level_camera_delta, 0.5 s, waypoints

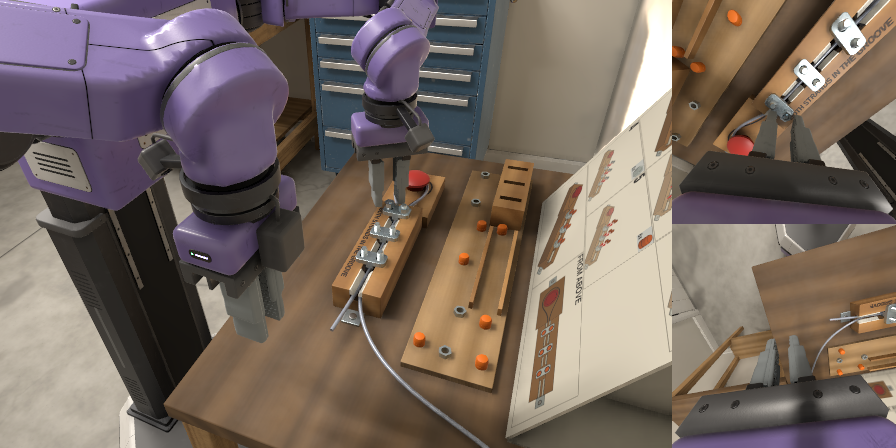R -85 328 306, 0 100 0, 43 0 90, 18. L 55 410 610, 0 100 0, -99 0 -15, 22. Base. Camera 472, -3 60 80, 100 5 0

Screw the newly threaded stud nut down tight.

R500501500 L492501494500384500498 B500500500
